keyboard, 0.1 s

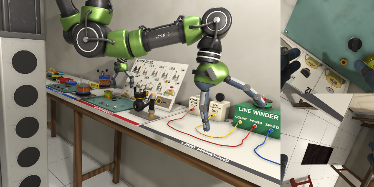R 250 153 539, 52 82 -24, 81 -56 -14, 126, tips 0 -75 146, 12 74 147, -12 74 147. L -88 239 1315, 18 98 -4, -95 19 25, 87, tips 0 53 145, 12 -51 147, -12 -52 147. Base. Camera 338, 1 21 98, 100 -7 0

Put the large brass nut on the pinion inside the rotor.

L> a4 f6 w9 i1 e7 j2
